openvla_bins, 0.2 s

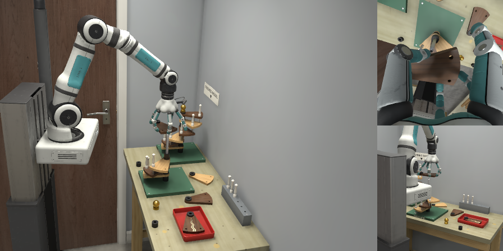R -109 9 1809, -7 92 39, -32 35 -88, 77, tips 0 -44 146, 89 -29 145, 29 39 146, -28 38 146, -90 -29 145. Base. Camera 1017, 7 -92 -38

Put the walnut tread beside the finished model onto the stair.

146 142 111 125 168 145 101 128 128 128 128 128 128 128 128 128 128 128 128 128 128 128 128 128 128
